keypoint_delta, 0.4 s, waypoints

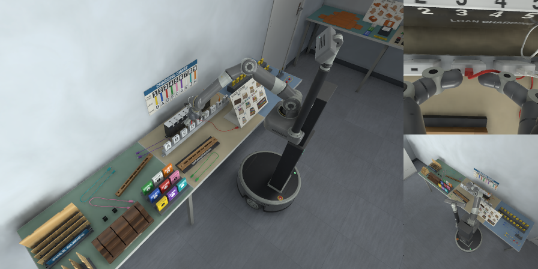R -82 1316 1248, -21 94 26, 68 -5 73, 20, tips 0 -23 158, 30 125 157, 0 20 160, -30 125 156. Base. Camera 1442, 0 76 65, 100 0 0

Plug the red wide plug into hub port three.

R506489493497501497504500503t500497500i500499500m500505500r500501500 B500500500
